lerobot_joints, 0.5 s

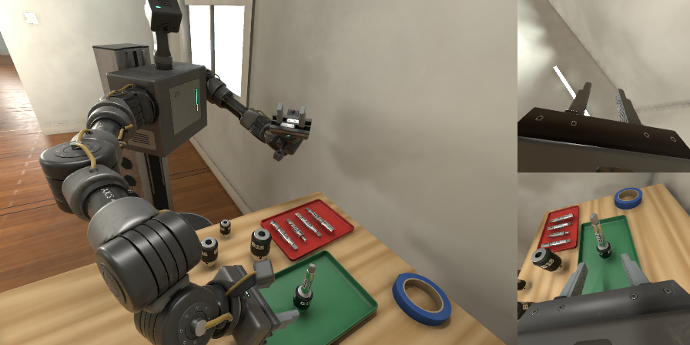R joints 97 61 -96 40 -66 52 -147, 624 -578 104, 54 62 -58, 75 -66 0, 62. L joints 64 -10 -64 68 16 30 69, 559 -241 339, 1 -72 70, 100 2 0, 45. Torso joints 611. Camera 620 -833 520, -18 83 -53, 96 26 8
{"right_j1.pos": 97.4, "right_j2.pos": 61.5, "right_j3.pos": -96.1, "right_j4.pos": 40.4, "right_j5.pos": -66.3, "right_j6.pos": 52.0, "right_j7.pos": -146.7, "right_grip.pos": 57, "left_j1.pos": 64.5, "left_j2.pos": -10.2, "left_j3.pos": -63.6, "left_j4.pos": 68.2, "left_j5.pos": 15.5, "left_j6.pos": 30.2, "left_j7.pos": 69.3, "left_grip.pos": 41, "t1.pos": 611.4}

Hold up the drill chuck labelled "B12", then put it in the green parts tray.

{"right_j1.pos": 98.6, "right_j2.pos": 61.3, "right_j3.pos": -97.8, "right_j4.pos": 39.6, "right_j5.pos": -66.8, "right_j6.pos": 53.1, "right_j7.pos": -147.2, "right_grip.pos": 57, "left_j1.pos": 64.5, "left_j2.pos": -10.1, "left_j3.pos": -63.6, "left_j4.pos": 68.2, "left_j5.pos": 15.5, "left_j6.pos": 30.2, "left_j7.pos": 69.3, "left_grip.pos": 41, "t1.pos": 611.4}
